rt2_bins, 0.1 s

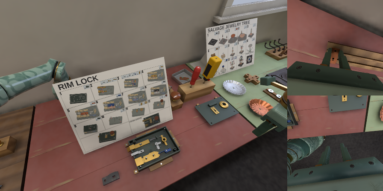R 365 -374 182, 1 1 -100, 51 -86 0, 32. L 601 357 28, 1 1 -100, 51 -86 -1, 23. Base. Head 0 48. Camera 163 0 565, 67 0 -74, 0 -100 0

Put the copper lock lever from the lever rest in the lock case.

0 128 128 128 128 128 128 180 128 128 131 128 128 128 255 128 128 128 128 128
